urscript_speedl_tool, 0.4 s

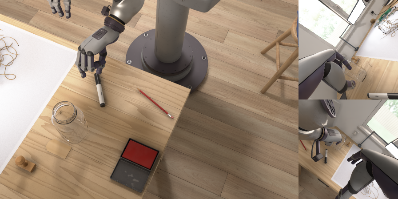R -232 746 726, 0 100 0, -35 0 -94, 106, tips 16 -12 136, 28 115 137, 5 116 138, -18 116 134. L -168 835 509, -11 86 -49, 71 41 57, 15, tips 16 -25 137, 25 -77 139, 5 -36 98, -11 -31 88. Camera 987, 1 90 44, 100 -1 0

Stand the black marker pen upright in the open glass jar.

speedl(in_tool([0.000, 0.000, 0.000, 0.00, 0.00, 0.00]), a=5) # right
rq_move(0) # right
set_thumb([0.000, 0.000, 0.000]) # right
set_index([0.000, 0.000, 0.000]) # right
set_middle([0.000, 0.000, 0.000]) # right
set_ring([0.000, 0.000, 0.000]) # right
speedl(in_tool([0.062, 0.077, 0.094, -0.32, -0.35, 0.62]), a=5) # left
rq_move(216) # left
set_thumb([0.000, 0.000, 0.000]) # left
set_index([0.000, 0.000, 0.000]) # left
set_middle([0.000, 0.000, 0.000]) # left
set_ring([0.000, 0.000, 0.000]) # left
